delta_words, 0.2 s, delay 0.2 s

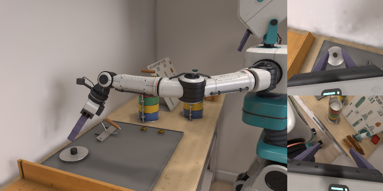R 593 178 1367, -39 92 1, -32 -15 94, 128. L -280 414 842, -57 82 -2, -3 0 100, 53. Base. Camera 1376, -1 30 95, 100 2 0

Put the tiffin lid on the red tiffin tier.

R right 0 L left 2 down 24 near 2 tipaway 0
